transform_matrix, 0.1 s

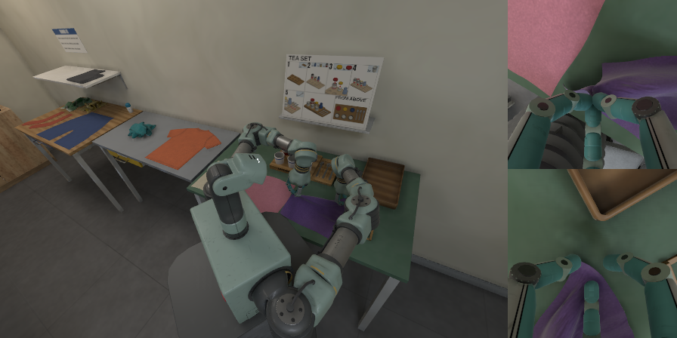R 586 125 19, 19 -6 -98, -46 -89 -4, 30, tips 0 -23 147, 20 11 146, -20 11 147. L 370 228 108, -13 10 -99, 99 5 -13, 0, tips 0 8 143, 6 -4 142, -4 -1 140. Base. Camera -35 -350 892, 27 70 -66, 88 -46 -13
right matrix: 0.866 -0.461 0.191 0.586 -0.459 -0.886 -0.059 0.125 0.197 -0.037 -0.980 0.019; gripper: 0.030; thumb: 0.000 -0.023 0.147; index: 0.020 0.011 0.146; middle: -0.020 0.011 0.147
left matrix: -0.033 0.991 -0.131 0.370 0.994 0.046 0.102 0.228 0.107 -0.127 -0.986 0.108; gripper: 0.000; thumb: 0.000 0.008 0.143; index: 0.006 -0.004 0.142; middle: -0.004 -0.001 0.140
base: 0.000 0.000 0.000

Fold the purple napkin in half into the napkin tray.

right matrix: 0.864 -0.463 0.197 0.588 -0.460 -0.886 -0.060 0.125 0.203 -0.039 -0.978 0.026; gripper: 0.029; thumb: 0.000 -0.023 0.146; middle: -0.019 0.009 0.147
left matrix: -0.033 0.991 -0.132 0.370 0.994 0.046 0.102 0.228 0.107 -0.128 -0.986 0.104; gripper: 0.026; thumb: 0.000 -0.015 0.127; index: -0.021 0.013 0.117; middle: 0.020 0.012 0.118
